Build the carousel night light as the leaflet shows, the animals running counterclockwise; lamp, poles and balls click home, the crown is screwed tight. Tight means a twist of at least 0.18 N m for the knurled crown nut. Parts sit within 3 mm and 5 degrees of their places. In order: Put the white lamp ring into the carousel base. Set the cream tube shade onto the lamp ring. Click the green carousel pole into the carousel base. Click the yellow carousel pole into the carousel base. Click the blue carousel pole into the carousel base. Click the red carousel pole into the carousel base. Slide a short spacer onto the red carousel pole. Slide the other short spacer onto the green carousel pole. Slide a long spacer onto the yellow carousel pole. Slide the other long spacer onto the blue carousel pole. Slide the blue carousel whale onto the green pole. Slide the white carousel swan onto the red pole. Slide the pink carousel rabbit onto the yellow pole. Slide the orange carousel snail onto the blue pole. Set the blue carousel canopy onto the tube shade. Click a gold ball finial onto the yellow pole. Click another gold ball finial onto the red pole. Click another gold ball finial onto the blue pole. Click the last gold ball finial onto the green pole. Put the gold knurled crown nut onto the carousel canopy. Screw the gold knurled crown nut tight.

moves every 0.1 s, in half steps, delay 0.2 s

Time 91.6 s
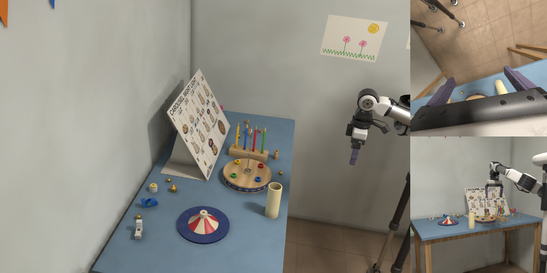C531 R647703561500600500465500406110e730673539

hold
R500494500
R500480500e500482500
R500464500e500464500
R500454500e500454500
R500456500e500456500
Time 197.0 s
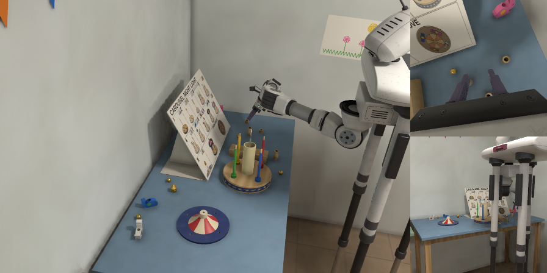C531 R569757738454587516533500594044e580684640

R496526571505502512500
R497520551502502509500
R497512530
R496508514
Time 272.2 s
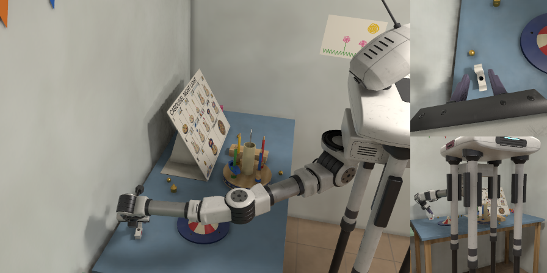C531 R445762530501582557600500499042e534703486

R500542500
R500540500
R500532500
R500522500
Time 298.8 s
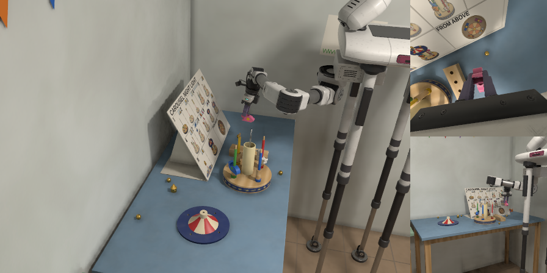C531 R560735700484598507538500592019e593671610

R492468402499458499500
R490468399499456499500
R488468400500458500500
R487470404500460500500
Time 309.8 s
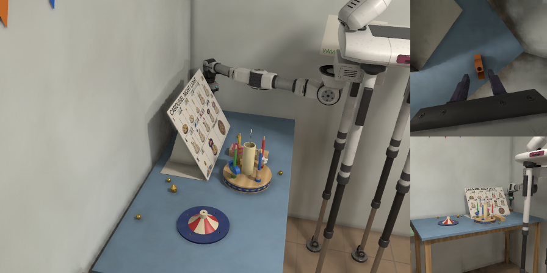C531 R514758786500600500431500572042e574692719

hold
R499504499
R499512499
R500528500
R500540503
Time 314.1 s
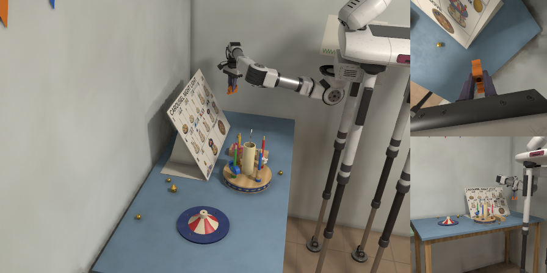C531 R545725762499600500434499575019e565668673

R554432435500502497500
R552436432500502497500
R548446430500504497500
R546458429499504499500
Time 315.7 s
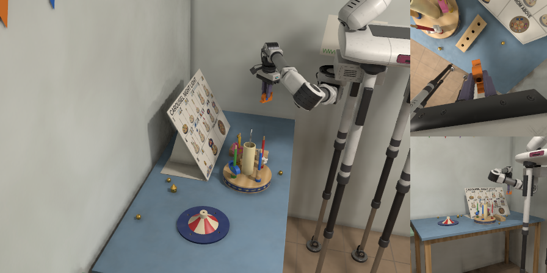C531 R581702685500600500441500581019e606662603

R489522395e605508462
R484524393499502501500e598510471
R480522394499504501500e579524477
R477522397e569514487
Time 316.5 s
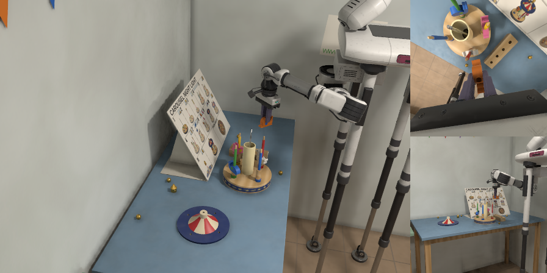C531 R575712640500600501445500584019e646667588

R475514431
R483510451
R489506472
R494502487500502500500
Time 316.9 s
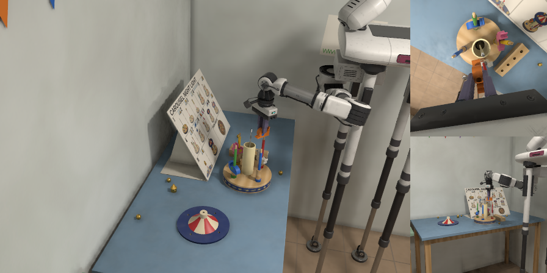C531 R570715623500600500446500584019e651671587

hold
hold
hold
hold
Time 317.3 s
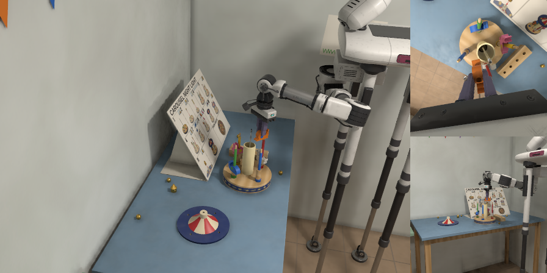C531 R569716620500600500447500585019e651671587

hold
R499500496
R500500492499500501500
R500502482
R499504472499500501500
R497504467498500504500
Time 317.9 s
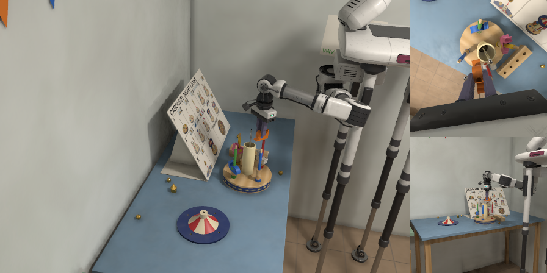C531 R569716620500600500447500585019e651671587

R497504467
R499504466497500503500
R499504466497500503500
R499504469
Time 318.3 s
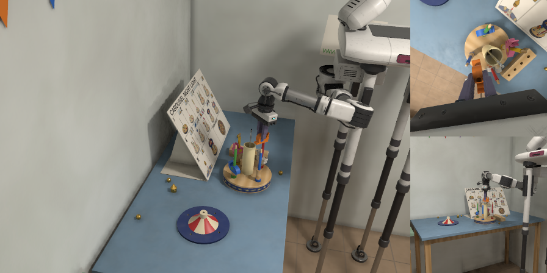C531 R568717613498600499447499585019e654673586

R499504474500500503500
R500508482
R499510490499500501500
R499510496
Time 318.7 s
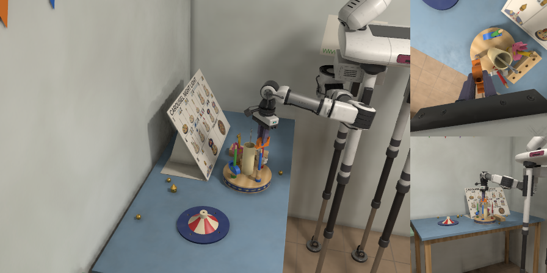C531 R568717607496600498447500585019e656674586

R500510500
R500512500
R500514500
R500516500
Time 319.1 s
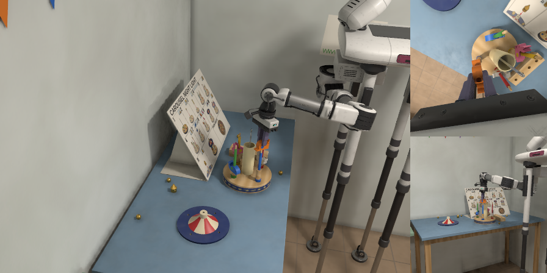C531 R568720605495600497447500585019e657675586

R500518500
R500520500
R500518500
R500514500
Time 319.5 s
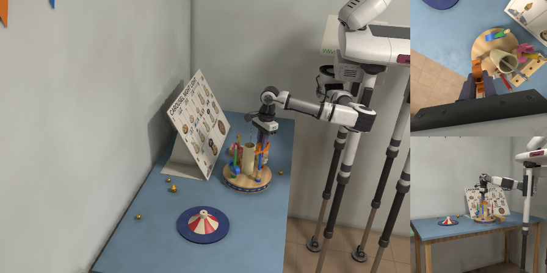C531 R568723605495600497447500585019e657677586

R500514500
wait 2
R500506500
R500500500
R499500501
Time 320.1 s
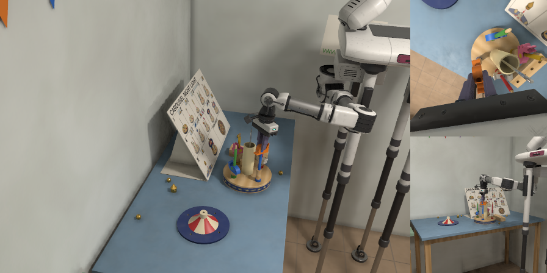C531 R568724605495600497447500585019e657677586

R496502501
R497504500
R499504496
hold
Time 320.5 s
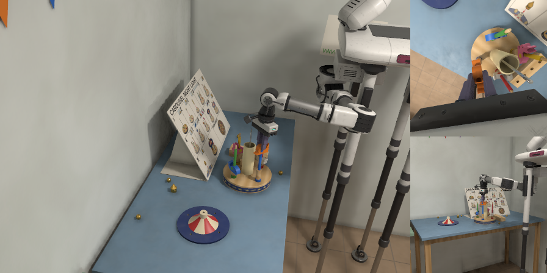C531 R568724605496600497447500585019e657677586

R502504496
R504504499
hold
R504504502
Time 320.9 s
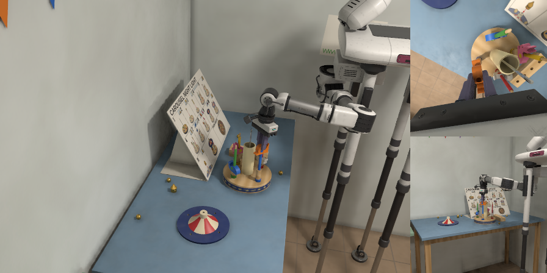C531 R568724605496600498447499585019e657677586

R503504503
R500504503
R498504504
R497504503
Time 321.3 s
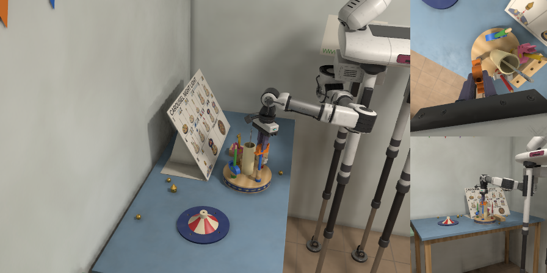C531 R568724605495600497447499585019e658677586

R496504501
R497506500
R499508499
R500512500
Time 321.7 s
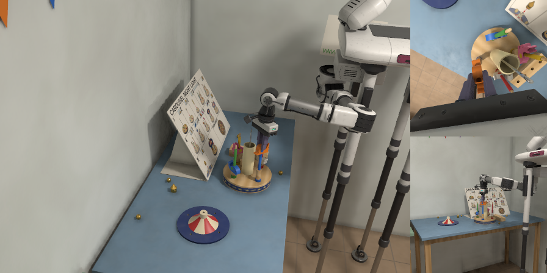C531 R568724605496600497447500585019e657677586

R500514500
hold
hold
R500506500
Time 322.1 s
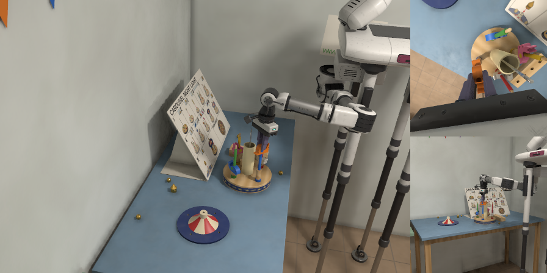C531 R568724605495600497447500585019e657677586

R500500500
R496500498
R496502496
R499504496
R503504497
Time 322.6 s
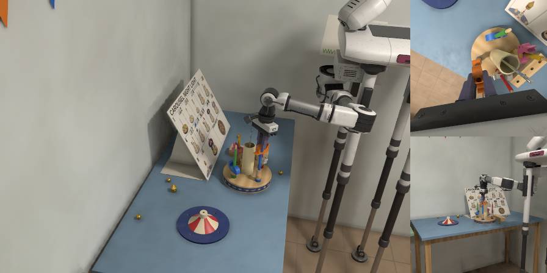C531 R568724605496600498447500585019e657677586

R506504497
R506504500
R505504503
R503504506
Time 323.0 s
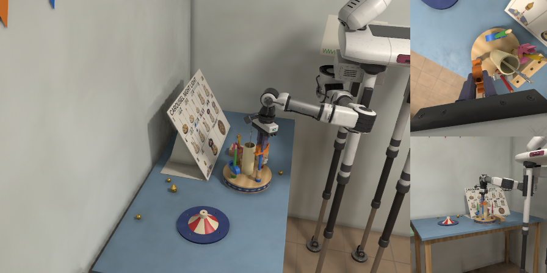C531 R568724605495600498447499585019e658677586

R500504506
R497504505
R496500501
R493498498
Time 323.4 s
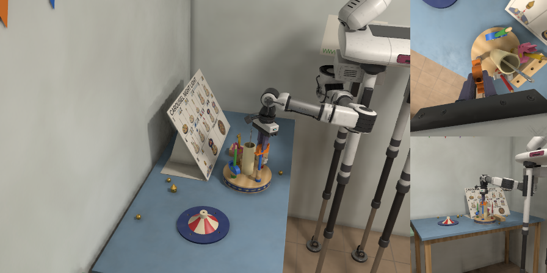C531 R568725606495600497447500585019e658677586

R495498497
R497500494
R497502494
R499504496
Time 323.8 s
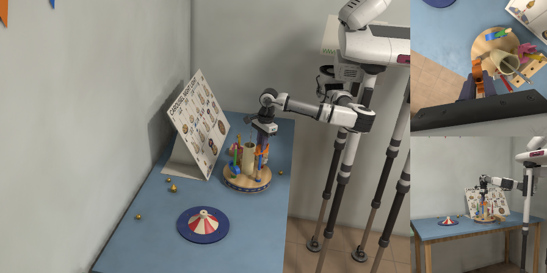C531 R568725606497600498447500585019e657677586

R499508499
R500508500
hold
hold
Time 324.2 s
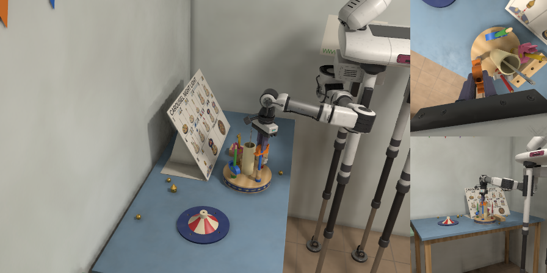C531 R568726605496600498447500585019e657678586

hold
R499504499e501510499
R499510499
R499526499
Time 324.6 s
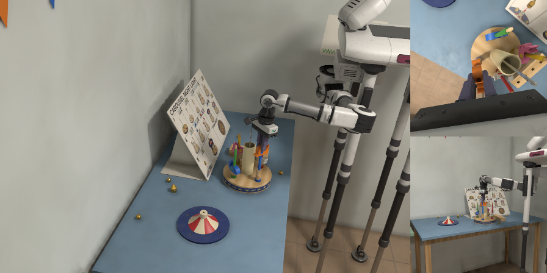C531 R568726605496600498447500585019e657678586

R499542499
R499560499
R499568499
R500562500
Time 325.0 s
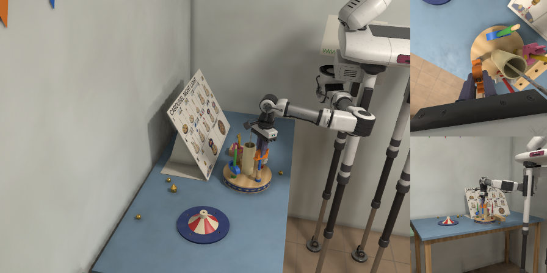C531 R568731605496600498447500585019e658681586

R500550500
R499534499
R500520500
R499510501
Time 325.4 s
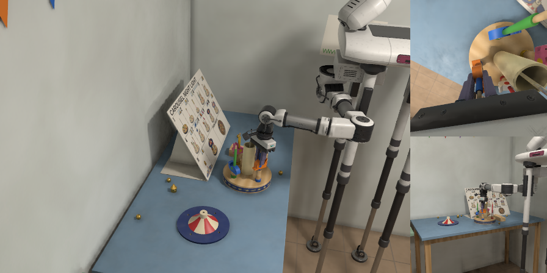C531 R568745605496600498447500585019e658687585

hold
R499504499
hold
hold
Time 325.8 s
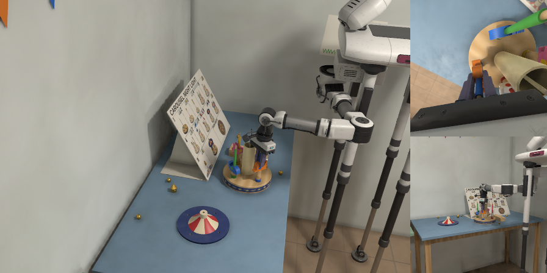C531 R568746605496600497447500585019e658688585

R500502500
R500500500500500500513
hold
hold
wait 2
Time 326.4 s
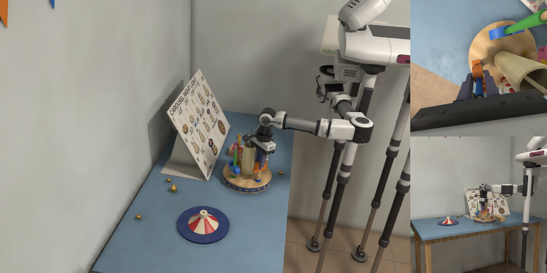C531 R568746605496600498447500585031e658689585

R499498501
R500492500
R500482500
R500470500
R499458499
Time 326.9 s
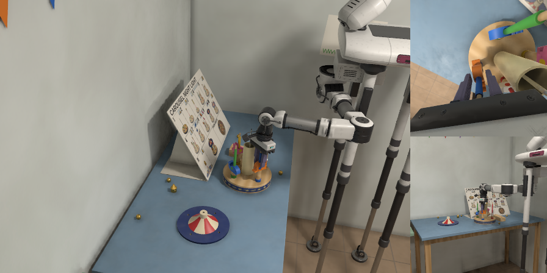C531 R568746605496600498447500585032e658688585

R495450494499498501520
R484452485497494503500
R472462474497492503500
R456484457496486504500
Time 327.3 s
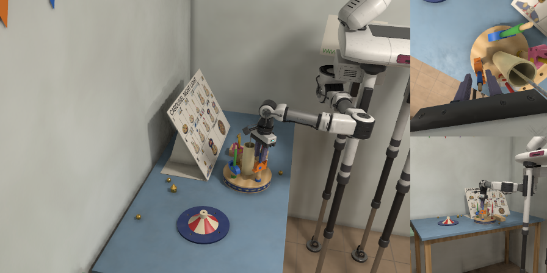C531 R568737605495600497447500585032e658684585

R441504443494480508500e465506500
R430518431492476510500e455514500
R426528427491474511500e450516502
R426532427490474509500e445516504
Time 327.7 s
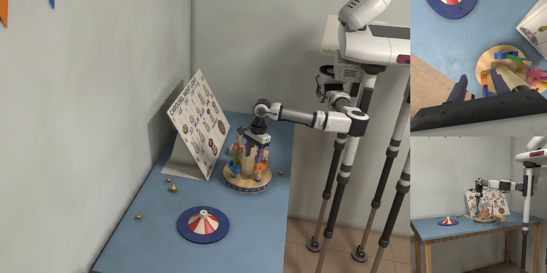C531 R557733594491599493437500577052e652681585

R426530427488476511500
R425530425488474511500
R423530424488474511500
R422534422487474509500
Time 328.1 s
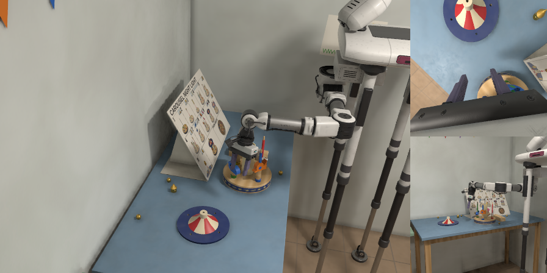C531 R541740578487598483423501564052e640685586

R423534421485474508500
R423532421485472508500
R425532422487474506500
R429530430487476506500
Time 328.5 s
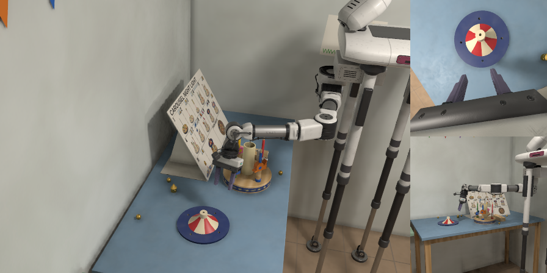C531 R525746562486595473412501548052e624688590

R438526437487478506500
R452520449490482507500
R464514463493488504500
R479510476494494503500
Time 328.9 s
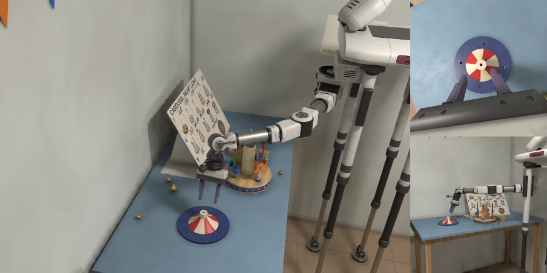C531 R511752547488592463405501532052e604692600

R489504488496496501500
hold
hold
hold
